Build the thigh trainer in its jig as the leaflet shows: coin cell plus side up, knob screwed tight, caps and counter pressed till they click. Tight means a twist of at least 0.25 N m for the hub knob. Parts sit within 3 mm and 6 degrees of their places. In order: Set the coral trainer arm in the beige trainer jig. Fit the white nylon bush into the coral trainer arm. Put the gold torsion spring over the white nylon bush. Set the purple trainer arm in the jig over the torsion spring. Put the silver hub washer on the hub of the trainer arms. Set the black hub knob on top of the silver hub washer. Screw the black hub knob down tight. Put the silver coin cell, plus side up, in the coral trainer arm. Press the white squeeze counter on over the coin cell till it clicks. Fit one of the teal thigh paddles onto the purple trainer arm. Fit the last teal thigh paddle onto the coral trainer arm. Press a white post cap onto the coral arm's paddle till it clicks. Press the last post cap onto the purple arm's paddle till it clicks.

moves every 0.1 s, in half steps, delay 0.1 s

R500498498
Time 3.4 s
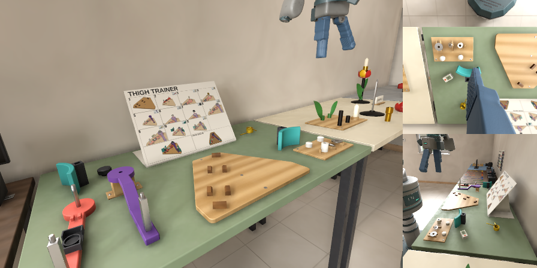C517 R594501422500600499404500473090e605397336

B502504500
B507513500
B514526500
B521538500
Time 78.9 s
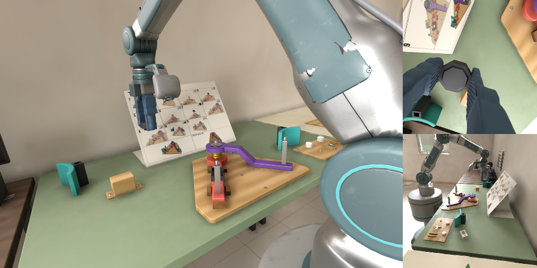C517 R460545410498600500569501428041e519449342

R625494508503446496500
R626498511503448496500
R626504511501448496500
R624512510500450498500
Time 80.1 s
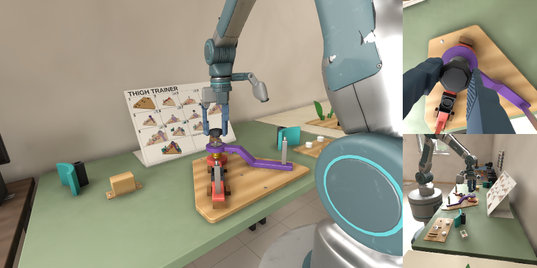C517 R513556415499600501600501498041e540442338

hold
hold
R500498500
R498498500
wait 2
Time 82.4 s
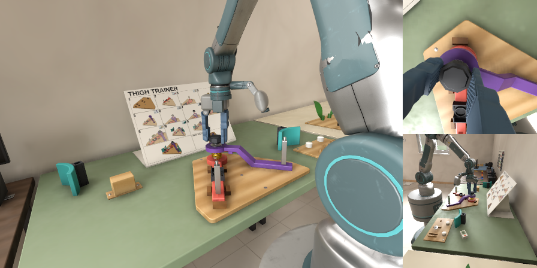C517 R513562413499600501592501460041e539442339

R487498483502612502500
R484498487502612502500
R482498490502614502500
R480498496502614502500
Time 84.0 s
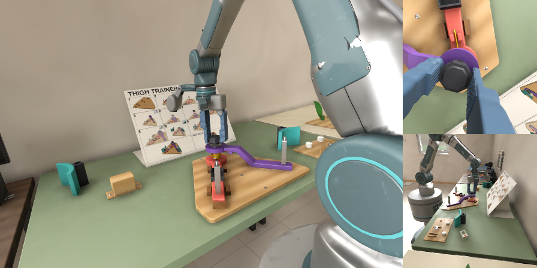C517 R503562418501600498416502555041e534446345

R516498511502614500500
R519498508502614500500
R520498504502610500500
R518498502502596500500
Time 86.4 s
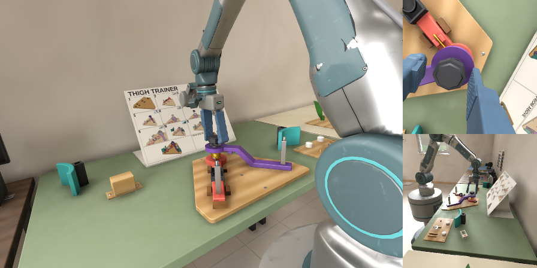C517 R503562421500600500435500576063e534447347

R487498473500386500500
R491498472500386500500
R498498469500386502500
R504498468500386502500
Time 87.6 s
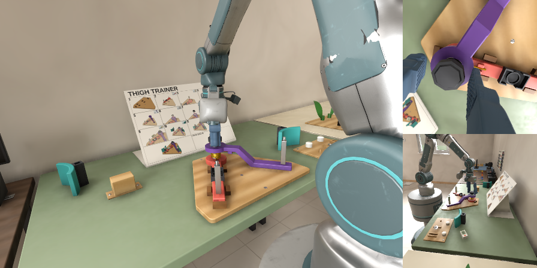C517 R508562408500600500506500400063e538441337

R529498510500386498500
R526496515500390498500
R519496516500402498500
R511498514500422498500
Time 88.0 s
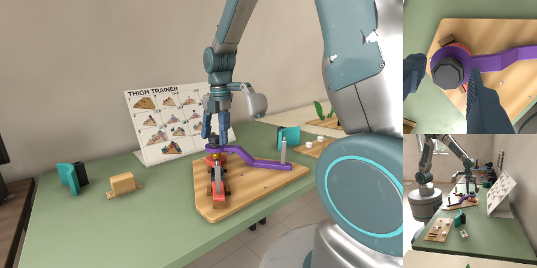C517 R513562410500600500577500436063e539442337

R500498512500454500500
R488498508
R489498504
R494498501502502500460
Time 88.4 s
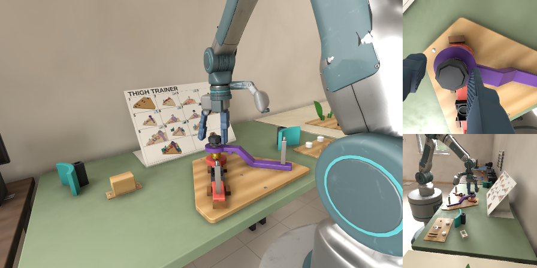C517 R513562413500600499592500460063e539442340

R500498500502502500460
R500498498502500500460
R500496498500500500460
R500496498500500500460
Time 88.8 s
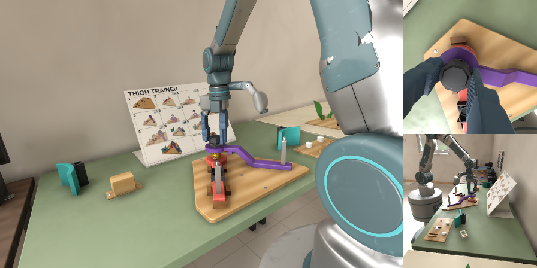C517 R512562413500600500592500460041e539442340

R502496498500500500490
R500496498500504500490
R497496493500530500490
R494496489500560500500
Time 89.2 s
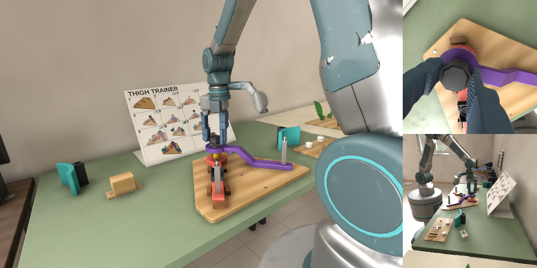C517 R512562413500600500590500457041e539442340

R490498488500588502500
R486498487500604502500
R482496488500612502500
R479496492500614502500
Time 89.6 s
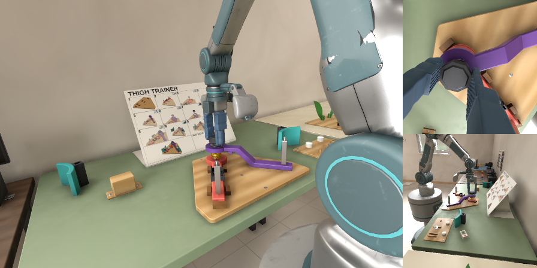C517 R510562411501600500545500411041e538442339

R480498496500614502500
R480498500500614502500
R481496504500614502500
R482496509502614502500
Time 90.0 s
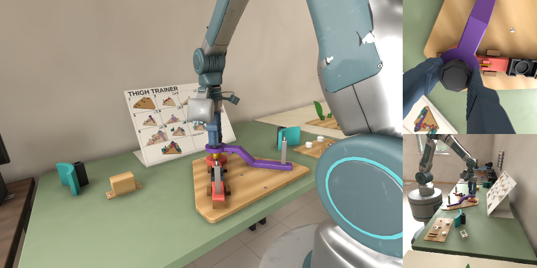C517 R506562410501600499464500407041e536443339

R485498513502614502500
R489498516502614502500
R493496517502612502500
R497496518502612502500
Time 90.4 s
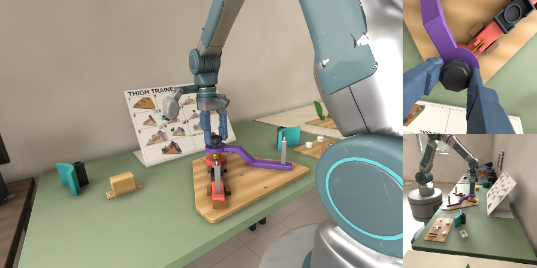C517 R503562413501600499407500464041e535444341

R500498518502614502500
R504498519502614500500
R509498518502614500500
R513496517502614500500
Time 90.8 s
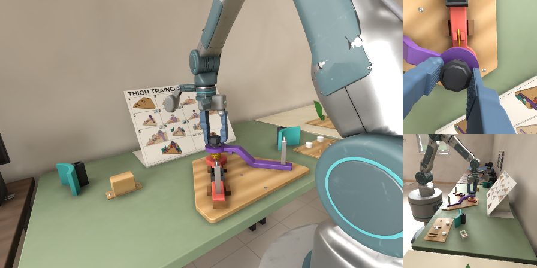C517 R503562417500600499410501544041e534445344

R516496513502614500500
R518498510502614500500
R521498506502614500500
R522498502502612500500
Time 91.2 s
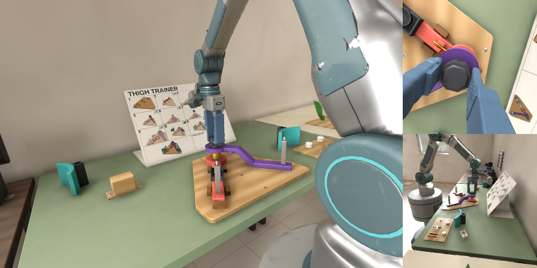C517 R506562420500600499473501596041e535446346

R521498496502612498500
R520498494500610498500
R516496491502598500500
R514496491502578500500
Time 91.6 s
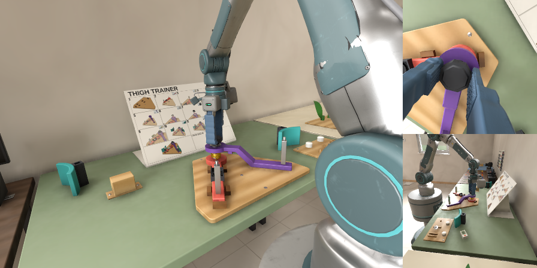C517 R510562420500600500550501586041e537445345

R507498493500546498500
hold
hold
hold
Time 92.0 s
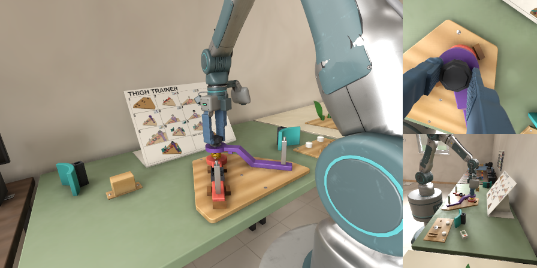C517 R511562419500600500572500569041e537445344

R500498500502500500522
hold
hold
hold
R501496496500500500500
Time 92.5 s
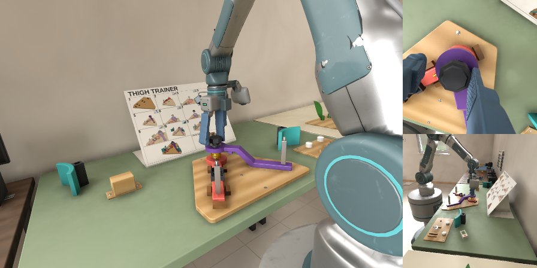C517 R511562419500600500572500569063e537445344

hold
R504498501
R511498508
R510498512500484500500
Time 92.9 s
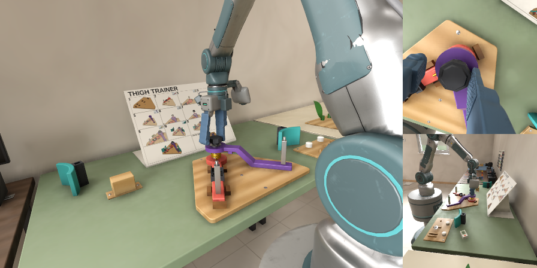C517 R512562419500600500572500569063e538445344

R500496510500456500500
R488496510500426500500
R478496510502402500500
R472498507502390500500
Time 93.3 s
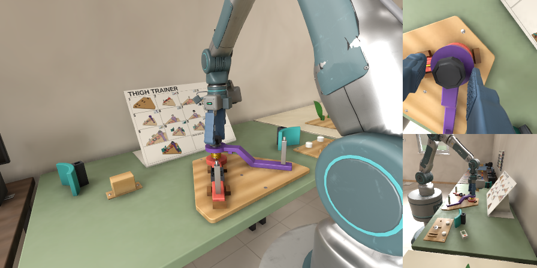C517 R511562422500600500541500591063e537446346

R469498500502388500500
R471498494500388500500
R474498489500386500500
R477498483500386500500
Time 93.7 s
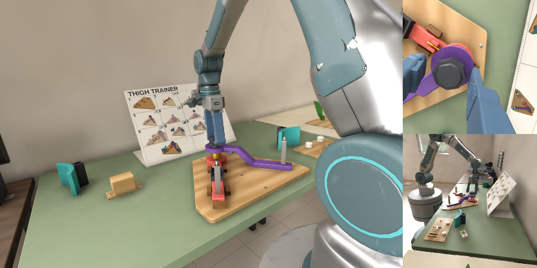C517 R505562422500600500461500592063e535447347

R480496478502388500500
R483496474500388500500
R489498471500388500500
R496500471500388500500
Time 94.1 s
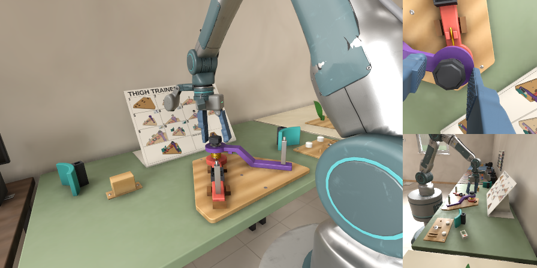C517 R500562418500600500406500534063e533446345

R500498469500386500500
R506496471500386500500
R514498472498388500500
R519498475498388500500
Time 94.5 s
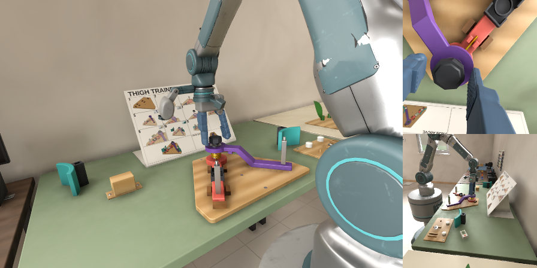C517 R501562412500600500411500454063e534444341

R523498478500386500500
R526498483500386498500
R529496489500388498500
R531498496500388498500
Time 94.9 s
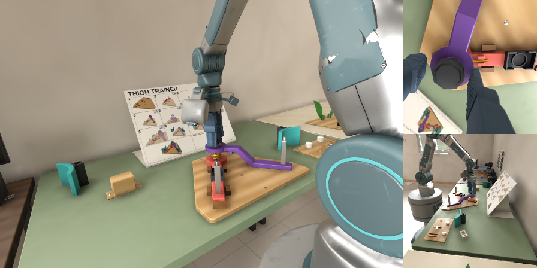C517 R506562408500600500474500403063e536442337

R532498502500388498500
R529498506500386498500
R526498511500386498500
R523498517500388498500
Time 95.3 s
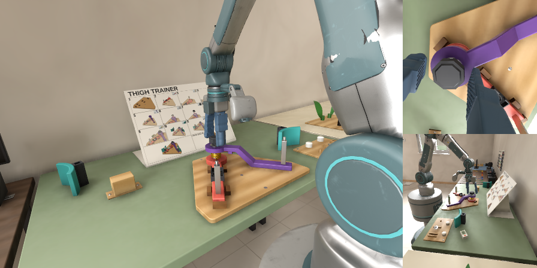C517 R512562409500600500554500416063e539441337

R520498522500388498500
R514498523500396498500
R508498520500410498500
R499496514500438500500
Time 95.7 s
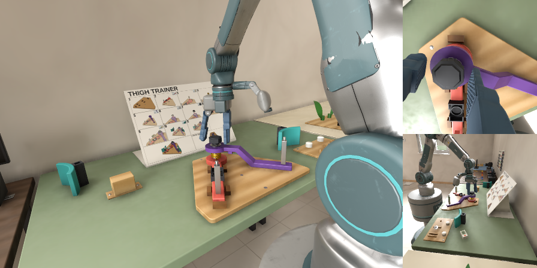C517 R515562413500600500597500477063e540442340

R489496506502472500500
R486498499
hold
R498498500500500500460
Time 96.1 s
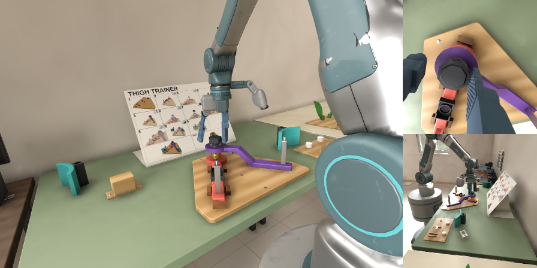C517 R513562415500600500600500497063e539443341

R500498500500500500460
R500498498500500500460
R500498498500500500460
R500498498500500500490
